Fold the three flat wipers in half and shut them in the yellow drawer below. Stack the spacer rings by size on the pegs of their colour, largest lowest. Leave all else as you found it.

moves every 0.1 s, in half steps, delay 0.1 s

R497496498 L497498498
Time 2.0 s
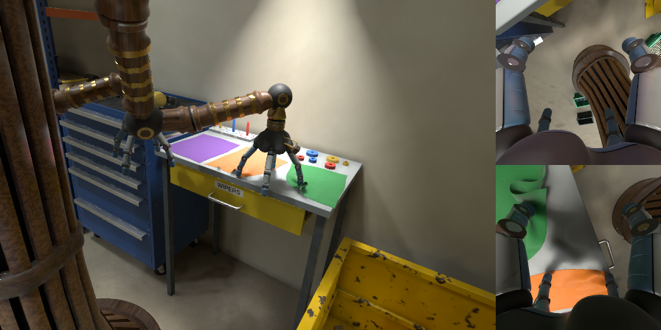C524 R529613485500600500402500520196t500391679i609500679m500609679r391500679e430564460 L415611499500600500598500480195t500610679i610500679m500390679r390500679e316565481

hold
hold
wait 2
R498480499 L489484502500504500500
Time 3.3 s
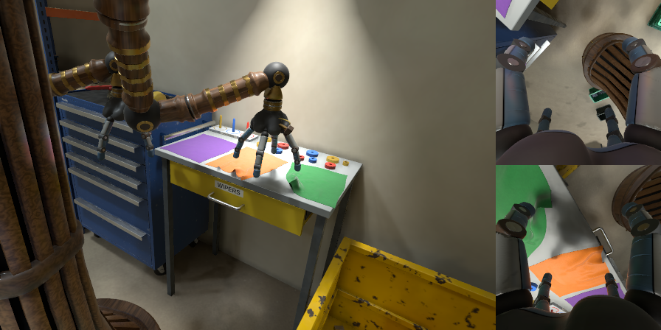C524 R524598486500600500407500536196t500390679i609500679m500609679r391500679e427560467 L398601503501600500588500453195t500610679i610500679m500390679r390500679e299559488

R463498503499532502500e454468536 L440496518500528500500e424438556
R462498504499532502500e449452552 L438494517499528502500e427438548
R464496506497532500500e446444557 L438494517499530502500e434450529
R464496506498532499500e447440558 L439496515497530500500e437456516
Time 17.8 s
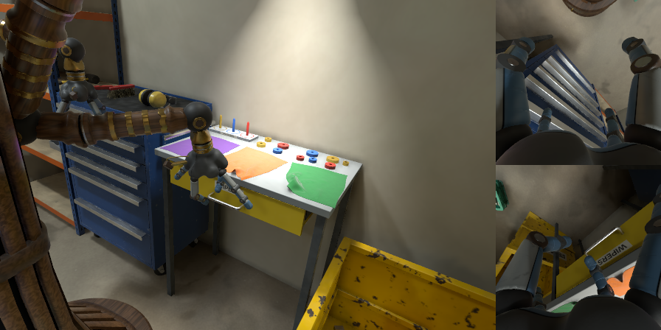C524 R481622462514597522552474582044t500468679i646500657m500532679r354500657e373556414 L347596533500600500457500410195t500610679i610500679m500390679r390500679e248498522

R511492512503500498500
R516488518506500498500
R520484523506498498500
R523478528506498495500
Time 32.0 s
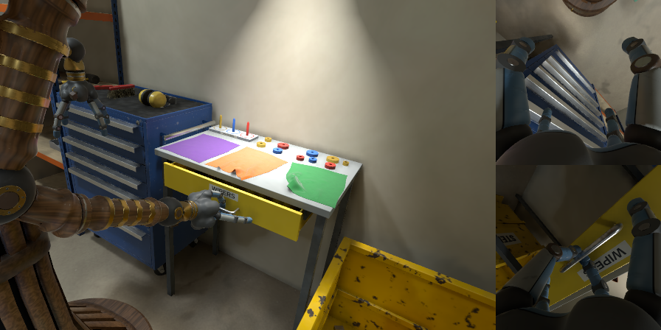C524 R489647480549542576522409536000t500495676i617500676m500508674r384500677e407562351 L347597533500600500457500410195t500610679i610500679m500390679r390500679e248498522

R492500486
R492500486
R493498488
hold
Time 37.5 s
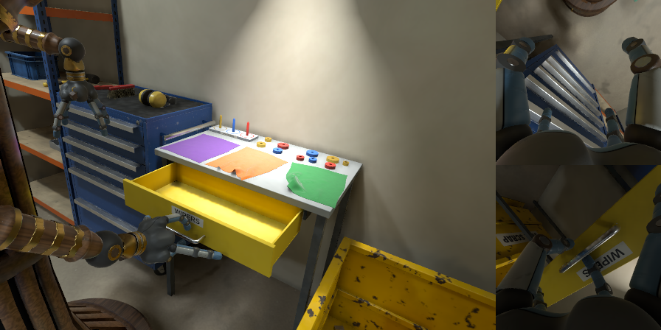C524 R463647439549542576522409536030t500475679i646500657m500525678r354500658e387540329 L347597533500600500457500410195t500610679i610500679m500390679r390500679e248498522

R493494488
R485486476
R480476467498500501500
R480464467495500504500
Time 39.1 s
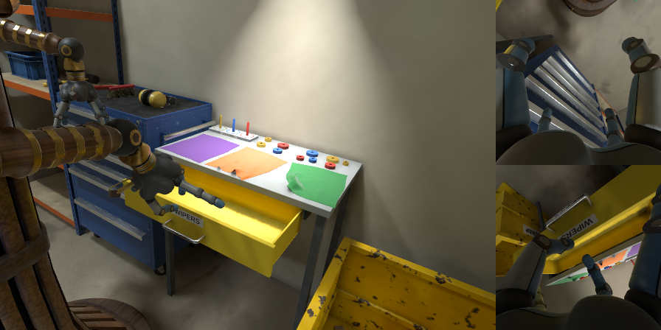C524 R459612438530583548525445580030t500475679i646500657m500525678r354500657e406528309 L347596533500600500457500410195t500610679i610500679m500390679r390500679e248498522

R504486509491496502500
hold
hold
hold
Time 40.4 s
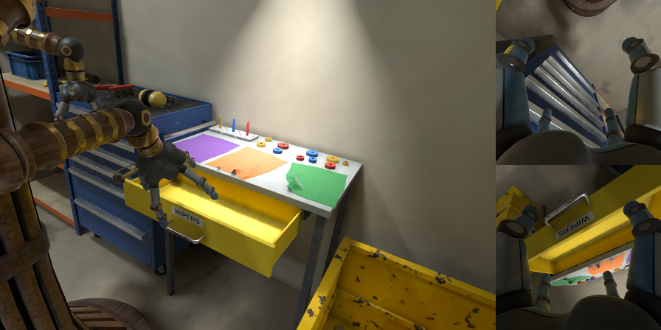C524 R459608441527587542523452585193t500393680i611500678m500606680r389500678e410534312 L347597533500600500457500410195t500610679i610500679m500390679r390500679e248498522

Rt500499499
R502498503t500513500i494500500m500495499r507500500 L506498495500502500500t500494500i494500500m500506500r506500500
R505496514497498502500t500514500i488500500m500489500r512500500 L518498491500506500500t500489500i489500500m500511500r511500500
R508494527495494504500t500512500i488500500m500488500r512500500 L535498486500510500500t500489500i488500500m500512500r512500500
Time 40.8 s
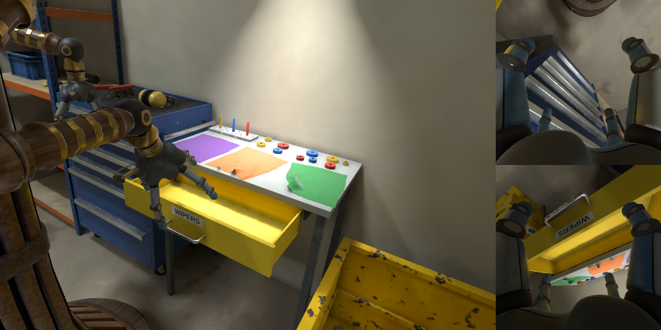C524 R460608441527587542523452585196t500392679i608500679m500608679r392500679e410534313 L347596533500600500457500410195t500608679i608500679m500392679r392500679e248498522

R510492540492492503500t500507500i489500500m500488500r512500500 L550500483499512498500t500491500i489500500m500511500r511500500
R512492546489492506500t500505500i489500500m500489500r512500500 L558500481500516497500t500494500i489500500m500511500r511500500
R512490549489492506500t500504500i489500500m500489500r512500500 L558498481500516497500t500495500i489500500m500511500r511500500
R510490550491490504500t500505500i489500500m500488500r512500500 L557498480499516498500t500494500i489500500m500511500r511500500
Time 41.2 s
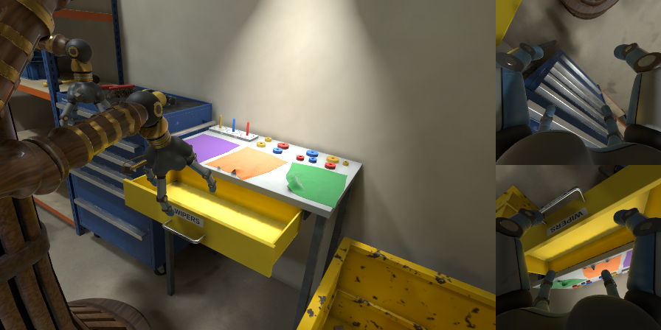C524 R461606449522590538520457588166t500406679i593500679m500592679r408500679e417545322 L357597530501600499448500414167t500594679i592500679m500407679r407500679e256502528

R512490549491490504500t500507500i488500500m500488500r513500500 L556498478499516498500t500493500i489500500m500511500r511500500e554510535
R510488547489492506500t500508500i488500500m500488500r513500500 L558498477500516497500t500492500i489500500m500511500r511500500e552508533
R510488547489492506500t500509500i488500500m500488500r512500500 L559498478500516497500t500492500i489500500m500511500r511500500
R510490547489490506500t500509500i488500500m500488500r512500500 L557498480500518497500t500491500i488500500m500512500r512500500
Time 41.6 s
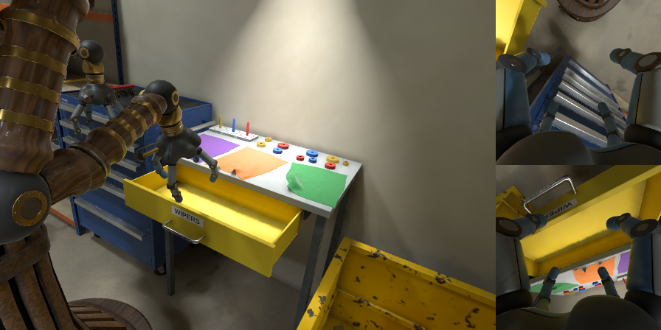C524 R463604460516593533515465592144t500414679i578500679m500577679r424500679e424558338 L370597525502600499438500421145t500586679i579500679m500421679r421500679e267504535

R512490549492490506500t500509500i488500500m500488500r512500500 L557498480500518497500t500491500i488500500m500512500r512500500
R512490549492492506500t500509500i488500500m500488500r512500500 L557500480500516497500t500491500i488500500m500512500r512500500
R510492547489492506500t500509500i488500500m500488500r512500500 L557500480499516498500t500491500i488500500m500512500r512500500
R509494548489492506500t500511500i488500500m500488500r512500500 L557498480500516497500t500489500i488500500m500512500r512500500
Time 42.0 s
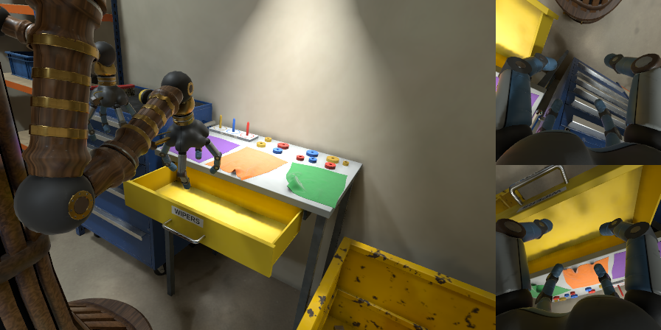C524 R465602471510596527510472595118t500426679i564500679m500563679r438500679e429568357 L383597521504600498429501430120t500575679i565500679m500435679r435500679e280507540

R510494550491492504500t500512500i488500500m500488500r512500500 L557498482499516496500t500488500i488500500m500512500r512500500e554504519
R509494548492492503500t500512500i488500500m500488500r512500500 L555500486499516496500t500488500i487500500m500513500r513500500
R508494547495492504500t500512500i488500500m500488500r511500500 L552500493500516497500t500487500i487500500m500513500r513500500
R508496547498492504500t500512500i494500500m500494500r505500500 L548500501500516497500t500487500i494500500m500506500r506500500
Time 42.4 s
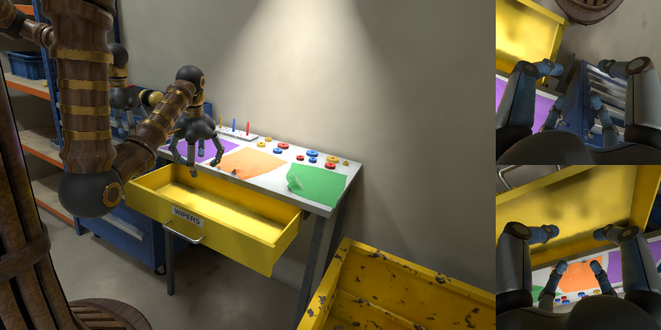C524 R467601482505598521504479598089t500440679i549500679m500548679r453500679e433573376 L395597518505600497420502439090t500560679i550500679m500450679r450500679e292509545

R509498548498492504500t500512500i494500500m500495500r504500500 L546500508500514497500t500487500i494500500m500506500r506500500
R507498550497494502500t500512500 L545502516500512497500t500494499i498500499m500502499r502500499
R507500550497494502500t500505498i489500497m500489497r511500497 L544504525499510496500t500494497i487500496m500513496r513500496
R507500550500494503500t500502500i499500500m500499500r501500500 L540504533499508496500t500497500i498500500m500502500r502500500e529492508
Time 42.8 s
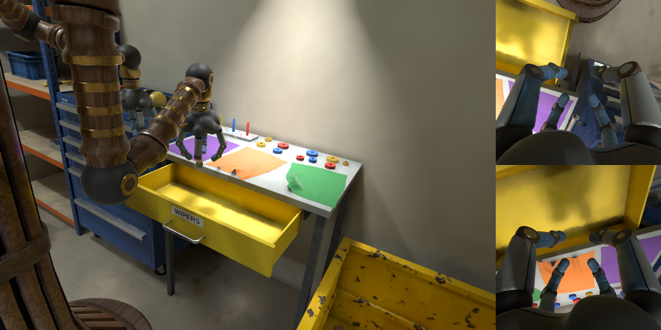C524 R469601493501598518499482598065t500456679i541500679m500541679r459500679e435575391 L406597520506600496414503449067t500545679i541500679m500459679r459500679e302509547

R506500548500494503500t500503499i497500499m500497499r502500499 L537504540500510497500t500497501i501500501m500499501r499500501
R508500547498494504500t500509498i491500497m500492497r508500497 L536504541500510497500
R508500547498494504500t500499500i502500500m500502500r498500500 L537504542499510496500t500497499i496500499m500504499r504500499
R507500550497492502500t500499502m500505502r495500502 L536504545499510496500t500498500i501500500m500499500r499500500
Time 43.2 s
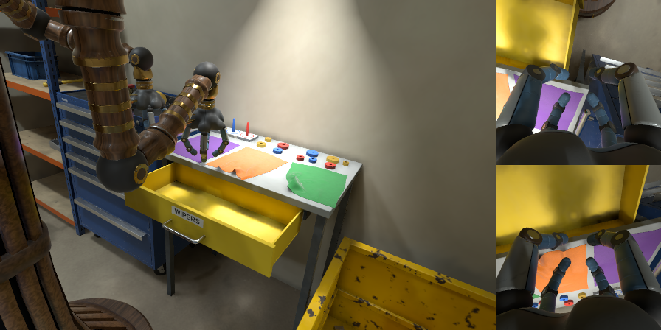C524 R471602504497599516495483598053t500462678i535500677m500535677r465500677e436574404 L415599529507600495411504455061t500541679i539500679m500461679r461500679e309507549

R507500550497492502500i507500502m500507502 L536504545502510496500e530492507
R506500548500494503500i504500501 L536504545502508496500e530492507
R506500548500494503500 L537504542502508496500e531496504
R506500548498494504500t500500499 L535504544500510497500e532498503
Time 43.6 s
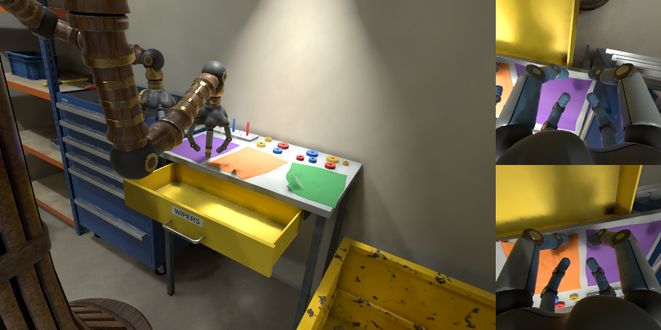C524 R472602516494599514490485598059t500461679i539500678m500539679r461500679e438573417 L423600539510599494408506462059t500540679i539500679m500461679r461500679e315506551

R506500548498494504500 L536504545500510497500e534498502
R508500547498492501500 L536504545499510496500e534498502
R509498548498492501500 L537504542501510494500e536498501
R507500550498494504500 L535504544502508496500e538498501
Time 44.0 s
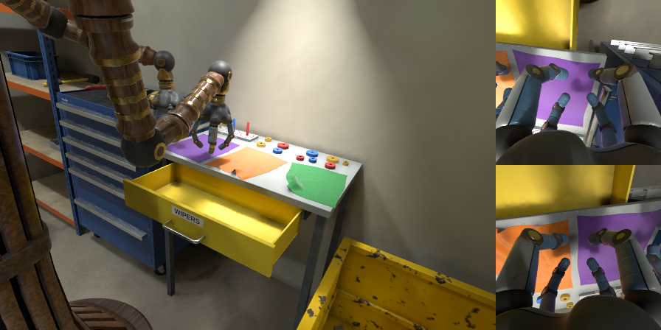C524 R474603527490599511485487598059t500461679i540500678m500539679r460500679e440570429 L431601549511599492405508469059t500539679i540500679m500460679r460500679e323505551

R506500548498494504500 L535504544502508496500
R507500542498494501500 L533502540500508497500
R506498531500496500500 L524502529500508497500
R502498519501498502500 L515502516
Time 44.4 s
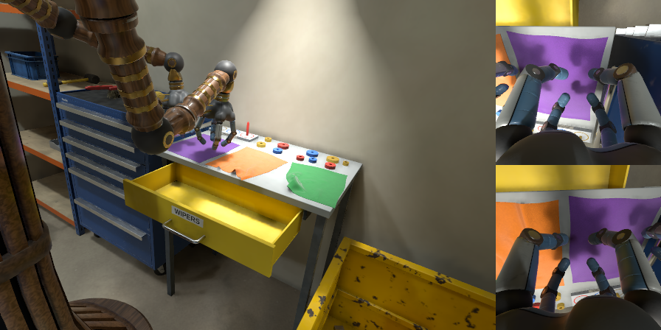C524 R475603538487599508480489597059t500461679i540500678m500539679r460500679e443565441 L439603559513599491404510476059t500539679i540500679m500460679r460500679e330505551

hold
hold
hold
hold
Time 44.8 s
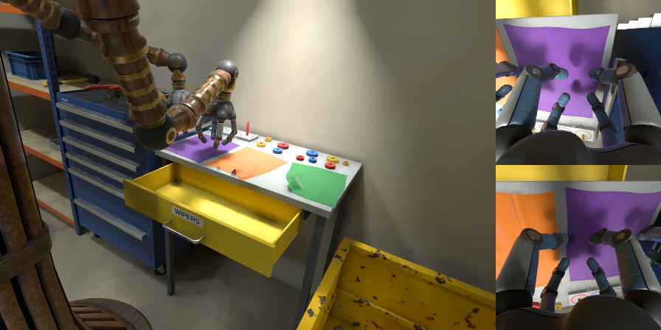C524 R475603540486599508479489597059t500461679i540500678m500539679r460500679e443564443 L441603562513599491403511478059t500539679i540500679m500460679r460500679e332505551

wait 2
R499498498 L499498498
R499498498
L499498498
hold
L499498498
hold
R500498500
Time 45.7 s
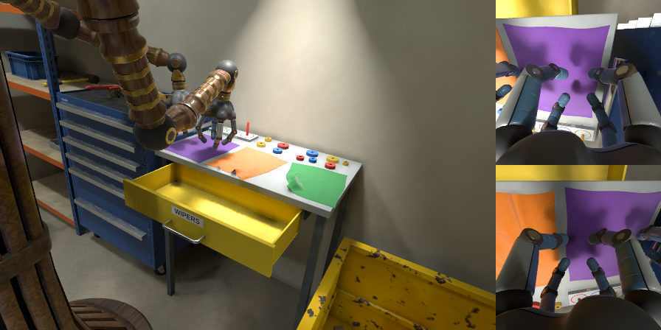C524 R475603540487599509479489597059t500461679i540500678m500539679r460500679e443564443 L441603562513599491403511478059t500539679i540500679m500460679r460500679e332505551

R498496501
R499494506
R499494508502500499500
R501492512503498500500e516494508
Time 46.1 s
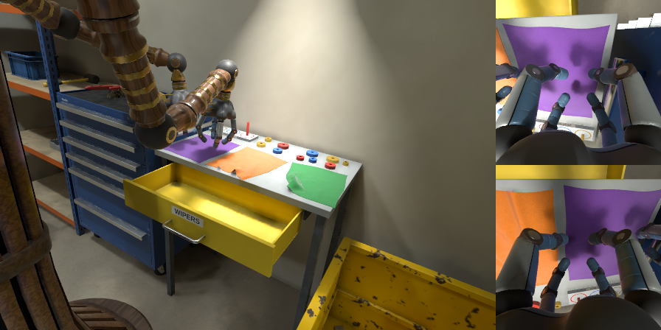C524 R475603541487599509479489597059t500461679i540500678m500539679r460500679e443564444 L441603562513599491403511478059t500539679i540500679m500460679r460500679e332505551

R500492513503498500500e525492506
R502492513504500499500e525492506
R502492513e526492505
R502492513503500500500e530492507
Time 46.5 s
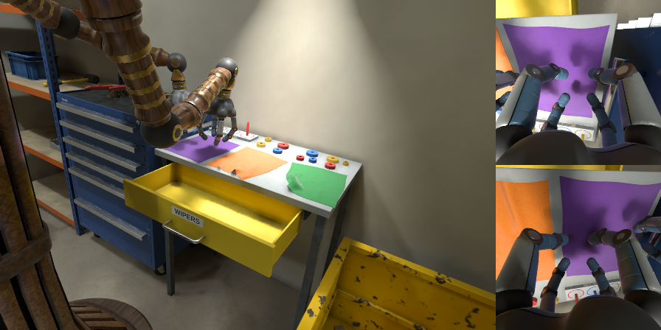C524 R476601545487599511478487597059t500461679i540500678m500539679r460500679e447563444 L441603562513599491403511478059t500539679i540500679m500460679r460500679e332505551

R504494512e532492506
R503498510503498500500e532492503
R506500508e534492502
R505502504e536492501
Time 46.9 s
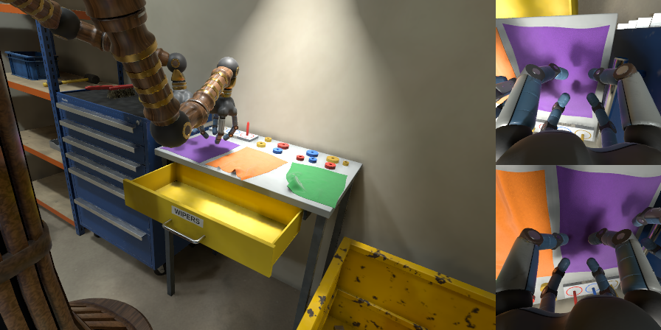C524 R476601548487598512478486596059t500461679i540500678m500539679r460500679e453562445 L441603562513599491403511478059t500539679i540500679m500460679r460500679e332505551

R506504501e534492499
R506508498498500501500e533492498
R506510495e533492498
R507510492498500501500e531494494
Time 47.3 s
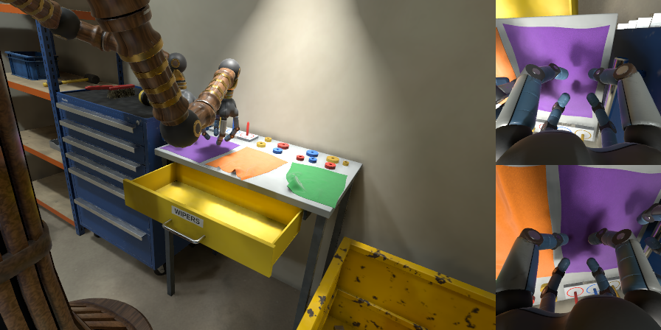C524 R478602548487599511478486597059t500461679i540500678m500539679r460500679e460561443 L441603562513599491403511478059t500539679i540500679m500460679r460500679e332505551

R506510491498502501500e526494495
R506510491497502500500e525494496
R503510490e522494499
R503508490498500501500e517494500
